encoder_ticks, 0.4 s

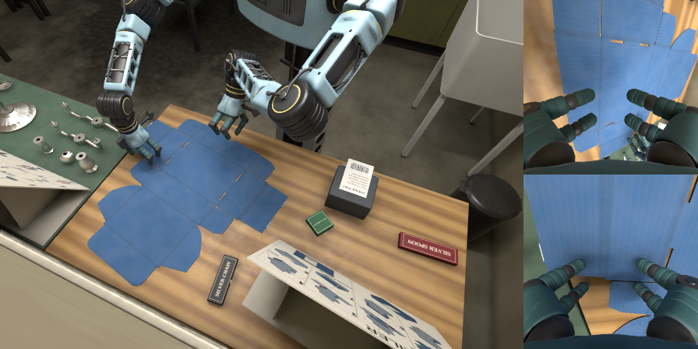R joints 52 29 -77 66 63 -72 -65, 506 -193 10, -3 0 -100, -22 98 1, 63, tips 18 -39 124, 19 40 123, -19 40 124, -19 -40 123. L joints 66 9 -115 115 33 -95 -50, 311 2 90, 46 11 -88, 86 19 47, 35, tips 19 26 110, 19 -25 110, -19 -25 110, -19 26 110. Torso joints 788. Base. Camera 662 478 776, -40 -37 -84, -69 73 0
2636,2383,1170,2799,2766,1232,1304,63,18,-39,124,19,40,123,-19,40,124,-19,-40,123,2795,2146,736,3354,2429,971,1484,35,19,26,110,19,-25,110,-19,-25,110,-19,26,110,788,0,0,2048

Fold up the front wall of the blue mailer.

2594,2486,1143,2973,2748,1242,1388,64,19,-39,125,19,40,123,-19,41,125,-19,-40,123,2794,2145,736,3351,2430,972,1483,35,19,26,110,19,-26,110,-19,-26,110,-19,26,110,789,0,0,2048
